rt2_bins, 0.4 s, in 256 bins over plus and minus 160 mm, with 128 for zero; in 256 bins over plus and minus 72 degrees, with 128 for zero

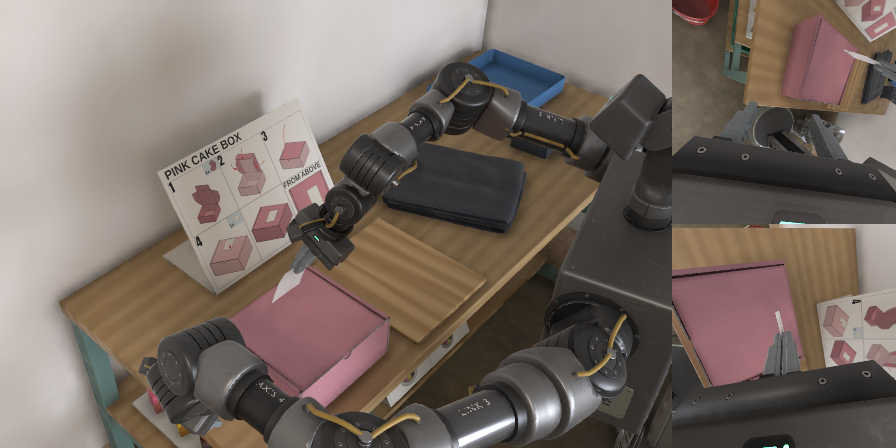R 592 117 234, 47 10 -88, 87 -21 44, 0. L 520 438 254, 12 -55 -83, -20 -83 52, 73. Base. Camera 46 980 1188, 37 -67 -64, -88 -48 1

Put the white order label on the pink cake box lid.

0 128 128 121 128 128 128 254 128 128 128 128 128 128 87 128 128 128
